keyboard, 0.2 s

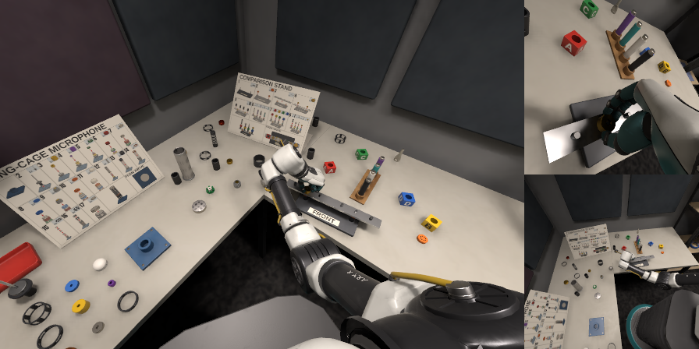R 174 654 512, -1 100 1, 98 1 22, 19, tips 11 29 124, 24 64 125, 6 63 125, -10 43 56, -22 42 51. Base. Head -18 48. Camera 736, 0 75 67, 100 0 0

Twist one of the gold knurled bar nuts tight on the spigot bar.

> e16 x17 thumb 2 0 0
